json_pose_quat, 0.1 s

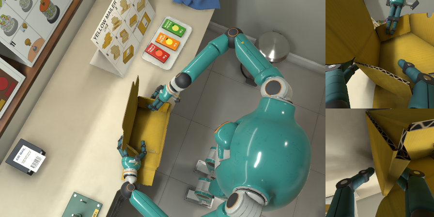R 508 -106 856, 46 36 -81, -21 93 30, 25, tips 0 -21 144, 12 22 145, -12 22 146. L 511 101 854, 33 -92 -21, -88 -22 -41, 83, tips 0 51 145, 12 -50 146, -12 -50 147. Base. Camera 362 452 2390, 5 -34 -94, -92 -37 9
{"right": {"position": [0.508, -0.106, 0.856], "rotation": [0.255, -0.062, 0.949, 0.174], "gripper": 0.025, "thumb": [0.000, -0.021, 0.144], "index": [0.012, 0.022, 0.145], "middle": [-0.012, 0.022, 0.146]}, "left": {"position": [0.511, 0.101, 0.854], "rotation": [0.243, 0.523, -0.576, 0.579], "gripper": 0.083, "thumb": [0.000, 0.051, 0.145], "index": [0.012, -0.050, 0.146], "middle": [-0.012, -0.050, 0.147]}, "base": [0.000, 0.000, 0.000]}

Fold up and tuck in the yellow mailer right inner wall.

{"right": {"position": [0.509, -0.106, 0.857], "rotation": [0.255, -0.068, 0.953, 0.152], "gripper": 0.039, "thumb": [0.000, -0.026, 0.145], "index": [0.012, 0.033, 0.147], "middle": [-0.012, 0.028, 0.146]}, "left": {"position": [0.507, 0.101, 0.835], "rotation": [0.235, 0.517, -0.593, 0.571], "gripper": 0.111, "thumb": [0.000, 0.079, 0.139], "index": [0.012, -0.049, 0.146]}}
